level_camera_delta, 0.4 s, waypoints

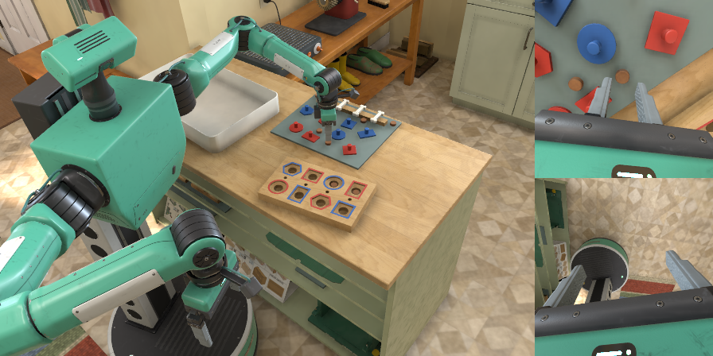R -162 748 456, 0 100 0, -39 0 -92, 110. L 108 1005 1285, 0 100 0, -1 0 -100, 33. Base. Camera 1882, -7 68 73, 99 10 0

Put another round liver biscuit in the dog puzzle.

R500500500 L501531503500500500500 B500500500
